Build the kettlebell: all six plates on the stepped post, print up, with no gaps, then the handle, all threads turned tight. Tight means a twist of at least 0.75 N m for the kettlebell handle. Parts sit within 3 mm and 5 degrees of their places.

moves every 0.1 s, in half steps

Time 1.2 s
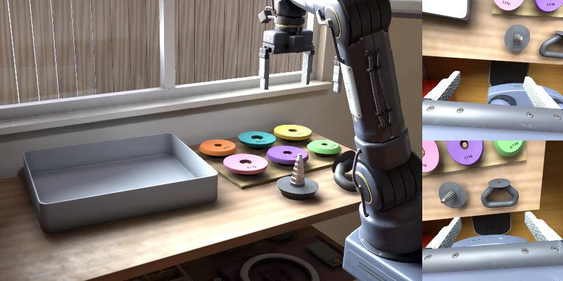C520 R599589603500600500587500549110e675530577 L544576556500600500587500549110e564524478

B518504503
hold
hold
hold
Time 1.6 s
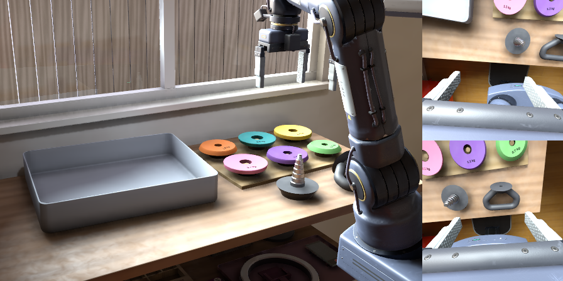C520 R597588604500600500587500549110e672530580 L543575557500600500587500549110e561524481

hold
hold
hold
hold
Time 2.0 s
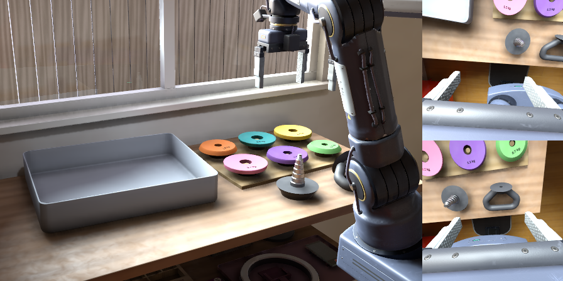C520 R597589605500600500587500549110e671530581 L543576557500600500587500549110e561524481

R491514511503496502460 L502516508503508499496
R479534525506492506460 L501536520506520499500
R465554539508490510460 L504558531508530498500
R458562546511488512500 L505570539509536497500
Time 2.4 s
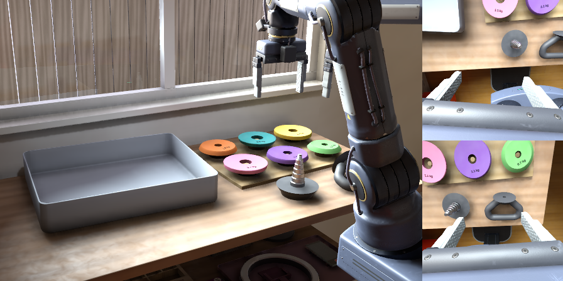C520 R591597611495600504584502554090e669532583 L543584562502600504594497535106e561524483

R450572554516484515460 L505580544512544496500
R447576559517480518460 L503582547514550497500
R444574559518478519460 L505582547517554497500
R442572563518478519460 L506582549517558497500
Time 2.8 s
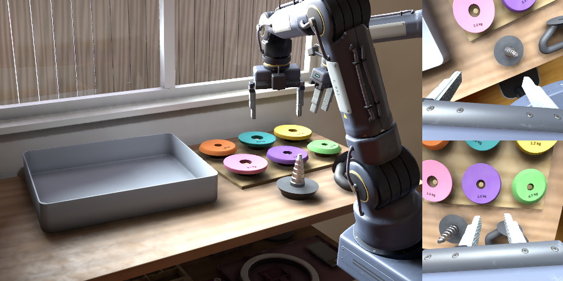C520 R580612623482597514575504566032e664537590 L544602572508599512600493498106e558525490

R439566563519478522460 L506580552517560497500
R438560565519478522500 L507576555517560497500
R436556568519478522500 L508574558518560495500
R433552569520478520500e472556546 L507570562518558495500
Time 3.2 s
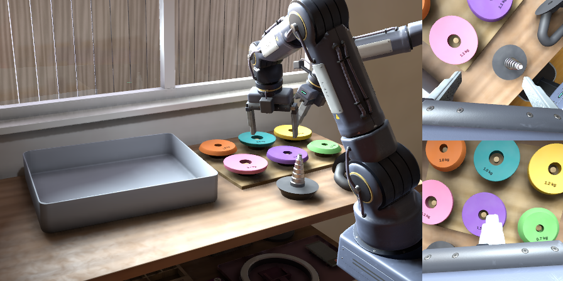C520 R568624635468592521565505576000e658546598 L544616582516597517592492461106e551529502

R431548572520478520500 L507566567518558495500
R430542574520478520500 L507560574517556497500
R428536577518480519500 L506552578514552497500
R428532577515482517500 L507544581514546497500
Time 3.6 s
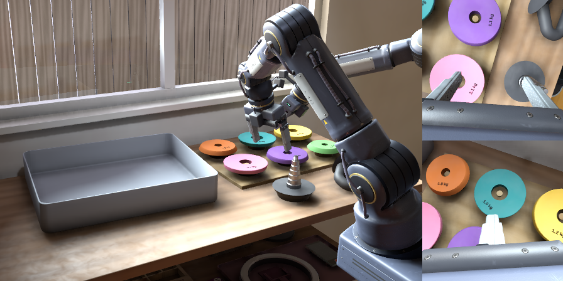C520 R551635652451583526550502586000e651560607 L546631600528594519565496424106e542539518

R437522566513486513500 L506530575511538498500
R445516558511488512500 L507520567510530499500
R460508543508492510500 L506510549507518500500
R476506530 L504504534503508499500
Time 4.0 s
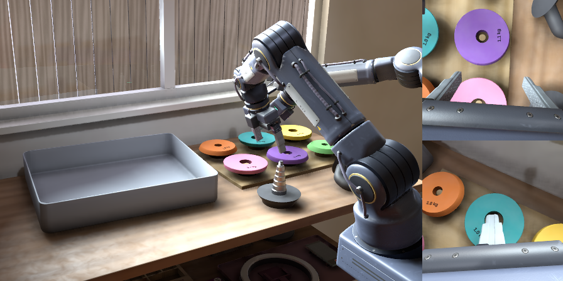C520 R541638663443578527544500590000e643574611 L546635613532593518550500413106e538549529

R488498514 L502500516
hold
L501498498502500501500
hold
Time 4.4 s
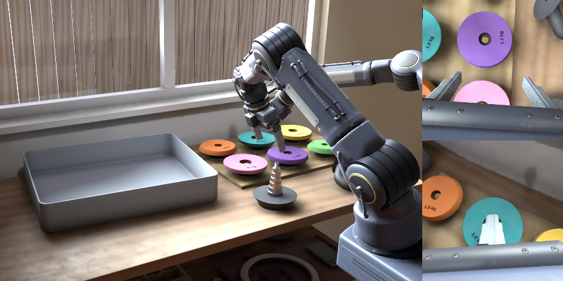C520 R540638664443577527544500590000e641577612 L546635614532593519549500413106e538550531

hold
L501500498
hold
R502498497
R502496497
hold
